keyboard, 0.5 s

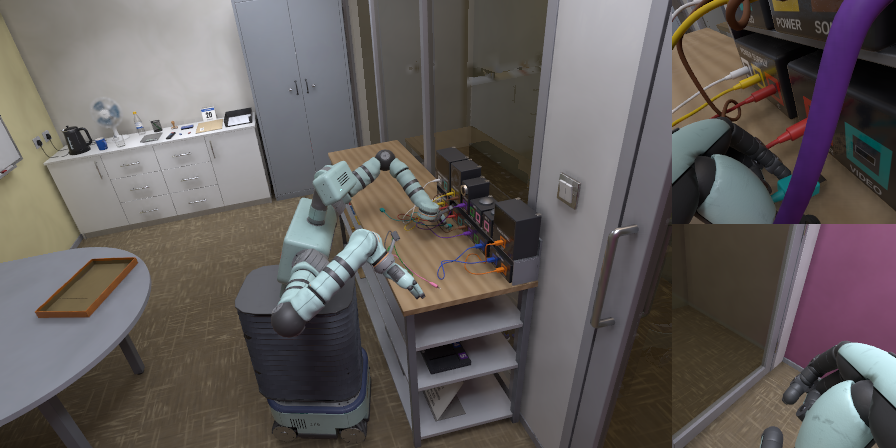R 129 771 928, 49 85 19, 37 0 -93, 13, tips 14 21 90, 14 57 91, 5 37 62. L 364 997 1635, 52 86 1, 3 0 -100, 20, tips 13 -17 104, 12 -64 105, 5 -36 62. Base. Camera 1013, -7 49 87, 99 13 0

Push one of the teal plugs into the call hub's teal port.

R> x1 L> d3 s16 q1 j3 x1 index 1 3 0
